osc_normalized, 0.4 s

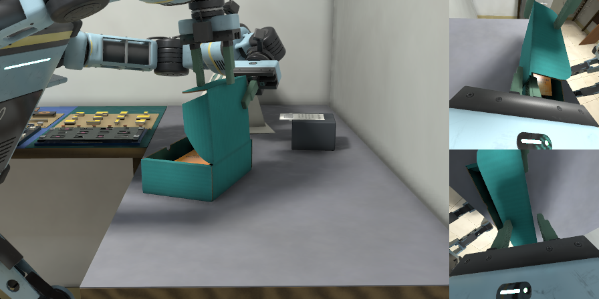R 539 68 223, 11 -1 -99, 98 -16 11, 52. L 575 160 162, -14 -85 -50, -98 19 -4, 8. Base. Camera 799 -1056 383, -20 95 -26, 98 21 0

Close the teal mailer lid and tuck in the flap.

[-0.010, -0.001, -0.011, -0.004, 0.006, -0.002, 0.10, 0.000, 0.000, 0.000, 0.000, 0.000, 0.000, 0.89, 0.000, 0.000, 0.000]
